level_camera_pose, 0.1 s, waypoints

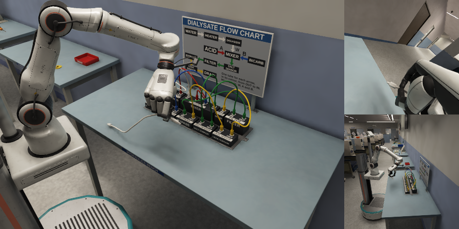R -50 648 893, -3 99 -10, -21 -11 -97, 0, tips 26 56 155, 27 74 157, 10 64 89, -14 61 79, -31 59 72. Base. Camera 836, -3 57 82, 100 5 0
R487662473497599490479489403000t500500500i500500500m500500500r500500500l500500500 B500500500

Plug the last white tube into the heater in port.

R471650496478596484518488402000t502519489i504483489l501500501
